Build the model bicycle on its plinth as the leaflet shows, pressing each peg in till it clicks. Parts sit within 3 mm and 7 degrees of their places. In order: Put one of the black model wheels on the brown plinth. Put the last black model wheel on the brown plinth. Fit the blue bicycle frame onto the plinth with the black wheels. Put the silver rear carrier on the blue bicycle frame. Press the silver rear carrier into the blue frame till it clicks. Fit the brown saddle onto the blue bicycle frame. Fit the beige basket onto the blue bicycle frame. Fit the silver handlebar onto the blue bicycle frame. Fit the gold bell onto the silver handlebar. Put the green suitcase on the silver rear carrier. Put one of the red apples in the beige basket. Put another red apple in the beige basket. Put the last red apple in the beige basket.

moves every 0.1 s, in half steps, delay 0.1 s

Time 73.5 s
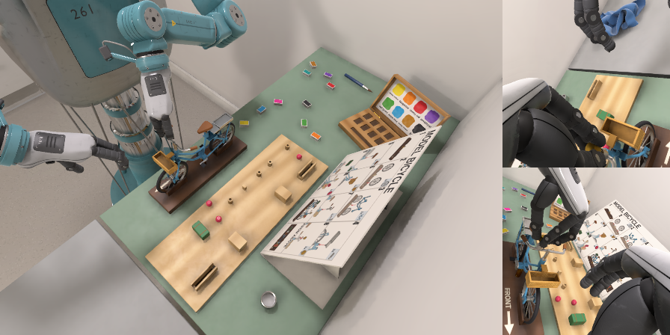C557 R431624335514597519598485509074t515502624i524591626m507591625e337608337 L457630363501600502468499595004t514467624i524450625m506444625e489611440

hold
hold
hold
L500504500
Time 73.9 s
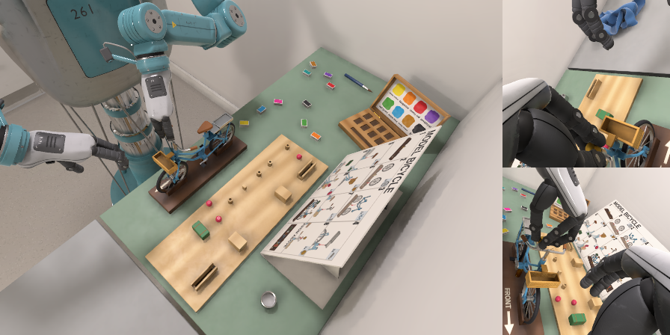C557 R431624335514597519598485509074t515502624i524591626m507591625e337608337 L457631363501600502468499595004t514467624i524450625m506444625e489611440

L500508500
L500510500500498502500
L500508500
hold
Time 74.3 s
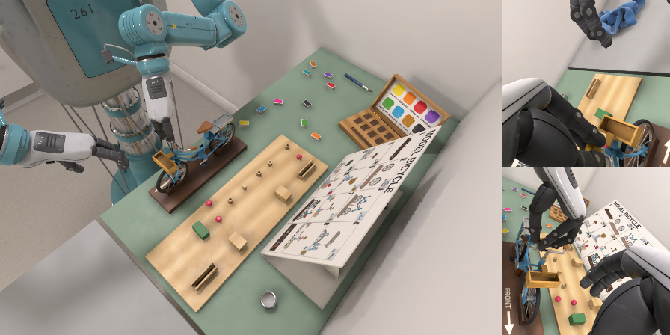C557 R431624335514597519598485509074t515502624i524591626m507591625e337608337 L457632363500600502468498595004t514467624i524450625m506444624e489612440

hold
L500502500
L500498500
hold
L500498500
hold
